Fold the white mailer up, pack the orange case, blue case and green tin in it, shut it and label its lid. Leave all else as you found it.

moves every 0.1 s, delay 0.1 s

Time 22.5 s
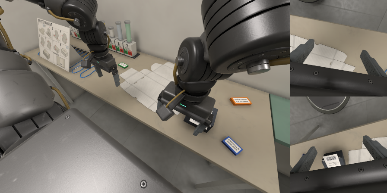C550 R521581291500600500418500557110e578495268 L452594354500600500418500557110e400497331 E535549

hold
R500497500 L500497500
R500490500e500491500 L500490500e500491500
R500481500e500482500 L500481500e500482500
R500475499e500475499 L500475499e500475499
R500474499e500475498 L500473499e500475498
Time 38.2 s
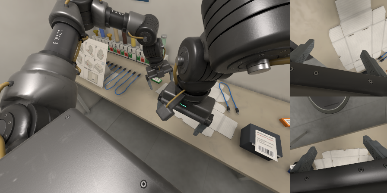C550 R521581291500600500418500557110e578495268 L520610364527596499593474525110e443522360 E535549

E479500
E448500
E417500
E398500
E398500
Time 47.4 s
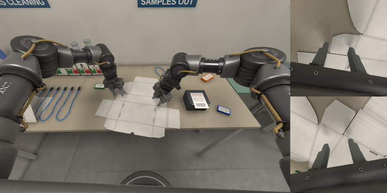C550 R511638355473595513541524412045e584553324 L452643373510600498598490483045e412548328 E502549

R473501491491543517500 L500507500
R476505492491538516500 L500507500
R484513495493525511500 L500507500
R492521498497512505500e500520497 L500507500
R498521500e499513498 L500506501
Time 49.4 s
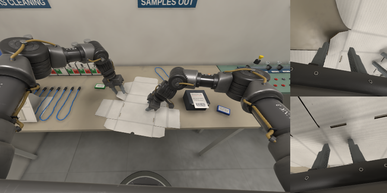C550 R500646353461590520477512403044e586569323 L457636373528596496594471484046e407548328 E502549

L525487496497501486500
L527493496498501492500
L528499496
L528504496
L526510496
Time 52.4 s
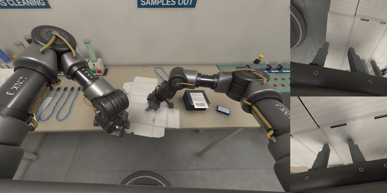C550 R500646353460589520477512403044e585570323 L471639315509592537519462590045e429542331 E502549

L500504499501497500500
hold
hold
hold
hold
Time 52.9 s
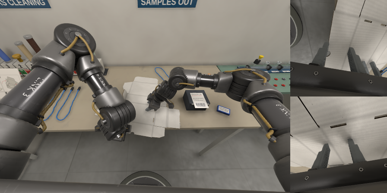C550 R500646353460589520477512403044e585570323 L472641314507591540516459590045e444541330 E502549

L499511502500500500500e504505500
R500514500 L499520503
L499520502
L499514503
L500507506
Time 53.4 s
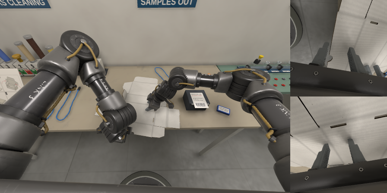C550 R500645353460589520477512403044e585570323 L472647314507591540516459590045e445545330 E502549

L501502510
L501494509499500498500
L501486506499500496500
L501479508498500494500
L501476511497500494500
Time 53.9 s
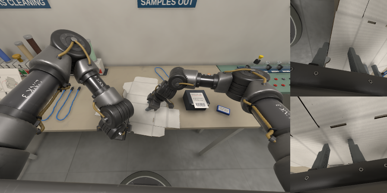C550 R500645353460589521477512403044e585570323 L472644317510592539514460590046e439545331 E502549

L502476516494500494500
L503477520491501495500
L505482525485501497500
L505490526480502498500
L504503520477503499500
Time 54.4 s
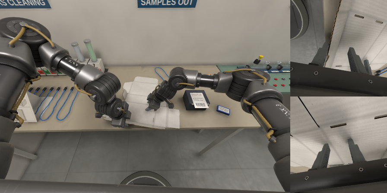C550 R500645353460589521477512403044e585570323 L473634324516596523513475596046e415536329 E502549

L502513511477504499500e487510498
L500514505485503500500e497510501
L500507503494501500500
hold
L500502503
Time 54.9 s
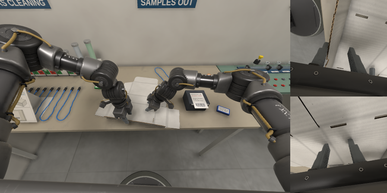C550 R500646353460589521477512403044e585570323 L474638327517598497517500598046e408540327 E502549

hold
L500502503500500500460
L499501503500500500460
L499501504500500500460
L499502504500500500472
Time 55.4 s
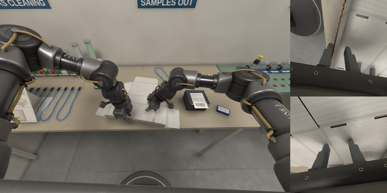C550 R500646353460589521477512403044e585570323 L474637327517598497517500598021e408540327 E502549

hold
hold
R503503500501498498500 L499504501
R508482501502496497500 L499507501
R515471503504487493500 L499510501
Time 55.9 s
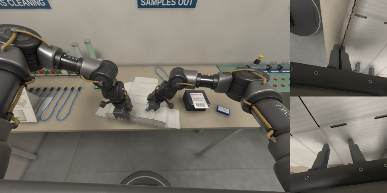C550 R500645352461590520478512403045e585570322 L474637327517598497517500598003e408540327 E502549

R520475506507474489500 L499513501
R524492507509462484500 L499515500
R526502510509455483500
R527505511508452483500e491475505
R527505511506452484500e489475504
